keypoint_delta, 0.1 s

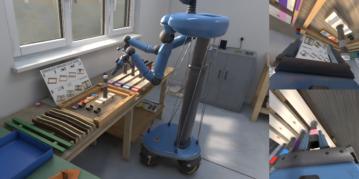R -45 616 2041, 0 100 0, -58 0 81, 30. L -132 589 1631, -58 82 3, -5 0 -100, 94. Base. Camera 790, 3 41 91, 100 -7 0

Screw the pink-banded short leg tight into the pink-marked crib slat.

R500499500473501520526501481 L500500500 B500500500
